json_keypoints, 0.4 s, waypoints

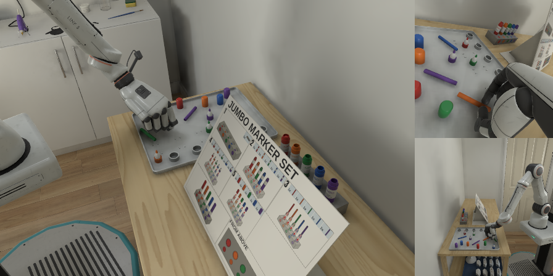R 527 -69 19, 12 4 -99, 30 -95 0, 0, tips 25 52 155, 26 79 157, 9 63 92, -14 59 82, -31 58 74. Base. Camera 130 -900 715, 44 63 -64, 79 -61 -6
{"arm": {"points": [512.2, -74.4, 138.2, 523.6, -59.7, 19.2, 529.7, -78.8, 19.1], "thumb": [24.5, 52.2, 154.7], "index": [26.0, 78.9, 156.5], "middle": [9.2, 62.8, 92.0], "ring": [-14.5, 59.3, 82.3], "little": [-30.6, 58.3, 74.4]}, "base": [0.0, 0.0, 0.000]}

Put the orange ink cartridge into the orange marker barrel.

{"arm": {"points": [548.3, -114.8, 174.8, 543.4, -106.4, 54.7, 551.2, -124.8, 54.8], "thumb": [24.9, 55.3, 153.3], "index": [26.8, 75.5, 154.9], "middle": [9.2, 62.8, 95.6], "ring": [-14.4, 58.7, 86.1], "little": [-30.1, 57.2, 77.4]}}
